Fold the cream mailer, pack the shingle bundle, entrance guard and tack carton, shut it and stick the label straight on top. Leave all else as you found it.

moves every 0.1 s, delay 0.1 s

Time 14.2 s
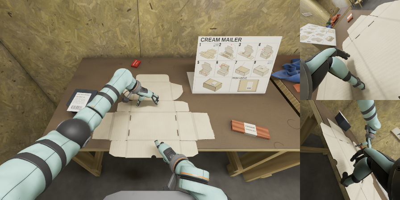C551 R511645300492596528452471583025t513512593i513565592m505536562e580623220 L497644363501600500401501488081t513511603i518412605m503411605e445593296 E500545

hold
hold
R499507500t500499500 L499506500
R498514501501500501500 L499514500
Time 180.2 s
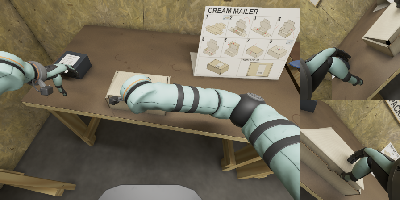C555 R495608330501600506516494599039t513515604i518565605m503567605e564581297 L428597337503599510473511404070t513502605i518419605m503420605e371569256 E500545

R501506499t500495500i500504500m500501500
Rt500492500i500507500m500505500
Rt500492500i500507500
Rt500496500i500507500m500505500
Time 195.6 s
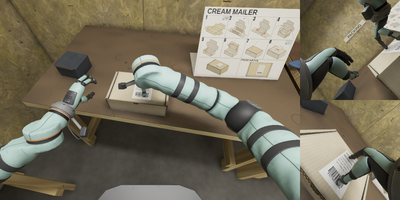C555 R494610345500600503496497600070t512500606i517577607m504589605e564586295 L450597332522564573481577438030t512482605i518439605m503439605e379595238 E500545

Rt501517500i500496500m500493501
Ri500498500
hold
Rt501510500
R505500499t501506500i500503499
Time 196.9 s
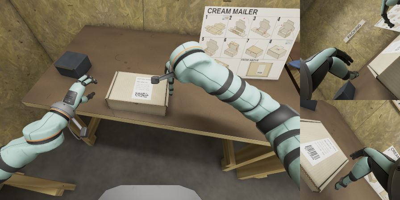C555 R523594336500600503495497600081t513489603i518589604m504590605e591582288 L450597331522564573481576438030t512482605i518439605m503439605e379595237 E500545

R519492494
R505497498
hold
hold
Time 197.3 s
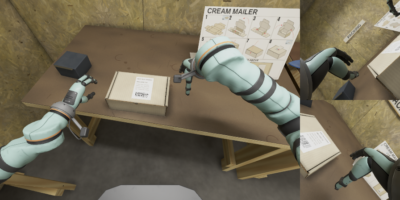C555 R531592334500600503495497600081t513489603i518589604m504590605e595581286 L450597332522564573481576438030t512482605i518439605m503439605e379595238 E500545

hold
hold
hold
hold
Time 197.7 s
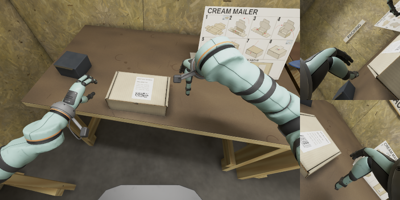C555 R531592334500600502495498600081t513489603i518589604m504590605e595581286 L450597331522564573481576438030t512482605i518439605m503439605e379595237 E500545

hold
hold
hold
hold
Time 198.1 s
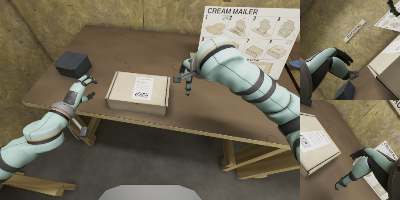C555 R531592334500600502495498600081t513489603i518589604m504590605e595581286 L450597331522565573481576438030t512482605i518439605m503439605e379595237 E500545

done
